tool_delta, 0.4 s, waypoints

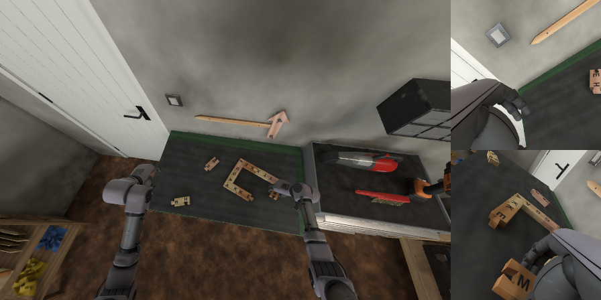R 301 922 181, 0 100 0, -84 0 54, 40, tips 15 20 124, 23 74 126, 5 74 125, -12 43 56, -28 40 51. L -330 695 205, 0 100 0, 0 0 -100, 66, tips 15 -6 124, 24 -87 125, 5 -87 125, -11 -40 66, -27 -38 59. Base. Head 0 63. Camera 1846, 0 89 45, 100 0 0

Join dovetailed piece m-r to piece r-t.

R500500500500500499485t501511498i499494499m500495499r500499500l500499500 L500500500500500500501t500500500i500500500m500500500r500500499l500500500 B500500500
